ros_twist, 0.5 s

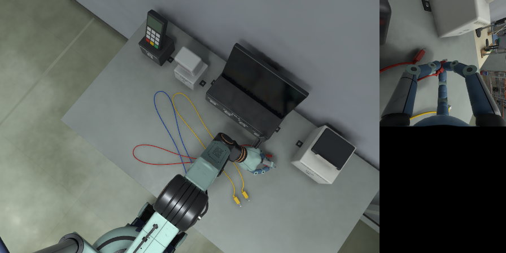R 583 -183 56, 29 -75 -59, -69 -59 41, 8, tips 0 -13 146, 8 4 144, -11 6 146. Base. Camera 378 12 1199, 12 12 -99, 61 -79 -2

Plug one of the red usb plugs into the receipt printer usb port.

twist: {linear: {x: -0.002, y: -0.008, z: 0.052}, angular: {x: 0.95, y: -0.22, z: 0.27}}
gripper: {position: 0.000}
thumb: {thumb_x: 0.000, thumb_y: 0.006, thumb_z: -0.003}
index: {index_x: -0.003, index_y: -0.004, index_z: -0.001}
middle: {middle_x: 0.002, middle_y: -0.007, middle_z: -0.002}
cmd_vel: {linear: {x: 0.000, y: 0.000}, angular: {z: 0.000}}
